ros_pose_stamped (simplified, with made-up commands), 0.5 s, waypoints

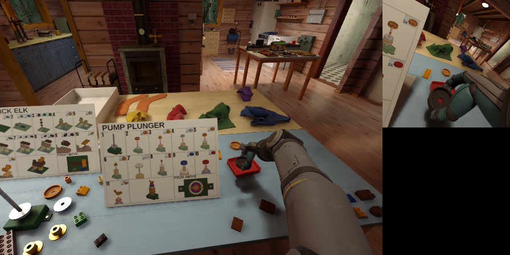R 443 -78 917, 11 29 -95, 93 -38 -1, 50, tips 12 7 105, 19 69 105, 5 69 105. Base. Head -5 34. Camera 27 151 1357, 83 -7 -56, -9 -100 0
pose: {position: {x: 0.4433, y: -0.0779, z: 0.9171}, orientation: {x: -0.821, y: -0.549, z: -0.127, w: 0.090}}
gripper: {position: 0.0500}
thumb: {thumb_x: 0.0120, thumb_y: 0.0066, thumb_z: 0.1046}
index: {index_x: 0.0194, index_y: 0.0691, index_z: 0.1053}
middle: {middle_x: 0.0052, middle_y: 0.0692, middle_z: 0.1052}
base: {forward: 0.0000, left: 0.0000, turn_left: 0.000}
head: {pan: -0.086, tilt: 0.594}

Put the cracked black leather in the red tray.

pose: {position: {x: 0.5235, y: -0.1317, z: 0.8628}, orientation: {x: -0.875, y: -0.457, z: -0.139, w: 0.075}}
gripper: {position: 0.0350}
thumb: {thumb_x: 0.0121, thumb_y: 0.0166, thumb_z: 0.1043}
index: {index_x: 0.0191, index_y: 0.0648, index_z: 0.1055}
middle: {middle_x: 0.0052, middle_y: 0.0639, middle_z: 0.1043}
base: {forward: 0.0001, left: -0.0001, turn_left: 0.000}
head: {pan: -0.084, tilt: 0.593}
